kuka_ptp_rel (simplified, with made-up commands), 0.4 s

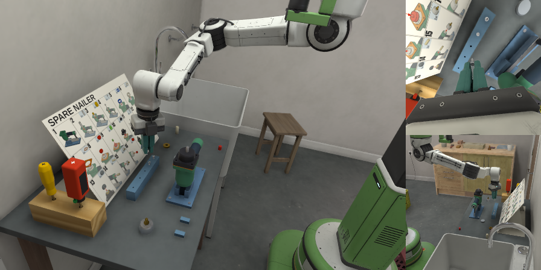R joints 14 79 -110 100 75 -72 -44, 792 258 150, 0 0 -100, -72 -69 0, 8. Torso joints 564. Base. Camera 465 900 657, 19 -83 -52, -95 -29 11

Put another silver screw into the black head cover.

PTP_REL {A1 0.90, A2 4.66, A3 4.41, A4 14.52, A5 2.40, A6 -6.04, A7 10.70}
GRIP(0.0)
